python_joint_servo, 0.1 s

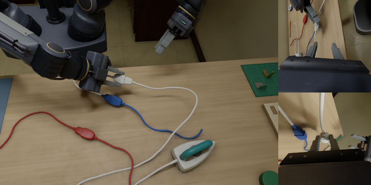R joints -26 57 22 74 15 41 -27, 439 270 856, -14 75 -65, -76 34 55, 29. L joints 51 6 3 93 28 81 12, 372 410 914, 36 -59 -72, -81 18 -56, 45. Torso joints 345. Camera 816 260 1400, -50 11 -86, 13 99 5
right.servo_j([-0.452, 0.999, 0.378, 1.288, 0.267, 0.714, -0.467])
right.gripper.move(0.029)
left.servo_j([0.889, 0.106, 0.052, 1.627, 0.495, 1.411, 0.201])
left.gripper.move(0.045)
torso.move(0.345)

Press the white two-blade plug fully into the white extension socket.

right.servo_j([-0.515, 0.950, 0.309, 1.354, 0.196, 0.603, -0.461])
right.gripper.move(0.000)
left.servo_j([0.832, 0.137, 0.065, 1.540, 0.356, 1.478, 0.381])
